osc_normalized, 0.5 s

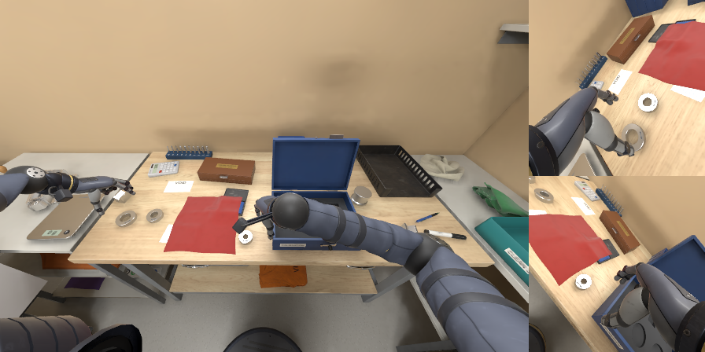R 428 63 1050, 0 0 -100, 87 50 -1, 74, tips 15 2 125, 24 91 126, 6 91 125, -10 40 67, -21 39 60. L 438 614 1029, 0 -1 -100, -95 32 0, 93, tips 15 7 124, 24 -101 126, 6 -101 126, -10 -40 66, -22 -39 59. Base. Head 10 43. Camera 131 15 1540, 72 12 -69, 17 -99 0

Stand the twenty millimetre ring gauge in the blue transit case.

[0.061, 0.451, -0.442, -0.007, 0.008, -0.022, -0.53, 0.000, 0.000, 0.000, 0.000, 0.000, 0.000, 0.000, 0.000, 0.000, 0.000, 0.000, 0.000, 0.000, 0.000, 0.000, -0.002, 0.182, -0.379, 0.013, 0.000, -0.046, -0.94, 0.000, 0.000, 0.000, 0.000, 0.000, 0.000, 0.000, 0.000, 0.000, 0.000, 0.000, 0.000, 0.000, 0.000, 0.000, 0.000, 0.000, 0.000, 0.000, 0.000]
